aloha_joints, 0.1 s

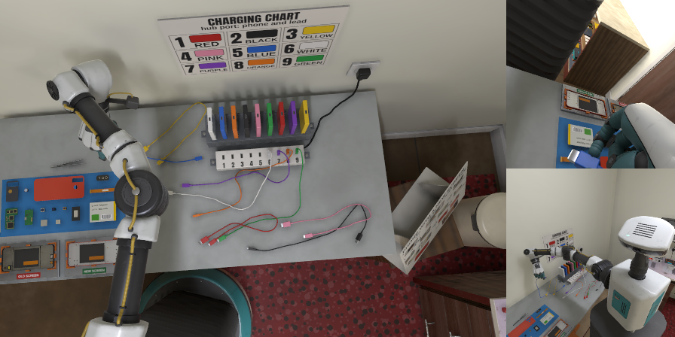R joints 2 85 55 120 -110 -111, 233 -626 1065, -7 6 -100, 11 99 5, 5, tips 17 33 106, 18 60 109, 6 45 63, -10 43 56, -22 42 51. Torso joints 430. Base. Camera -201 -484 2091, 5 -16 -99, -97 -23 -1
[0.037, 1.480, 0.961, 2.093, -1.913, -1.939, 0.05, 0.017, 0.033, 0.106, 0.018, 0.060, 0.109, 0.006, 0.045, 0.063, -0.010, 0.043, 0.056, -0.022, 0.042, 0.051, 0.430, 0.000, 0.000, 0.000]

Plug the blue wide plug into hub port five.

[0.223, 1.486, 0.931, 2.139, -1.922, -1.769, 0.00, 0.018, 0.038, 0.104, 0.019, 0.054, 0.106, 0.007, 0.045, 0.063, -0.010, 0.043, 0.056, -0.022, 0.042, 0.051, 0.430, 0.000, 0.000, 0.000]
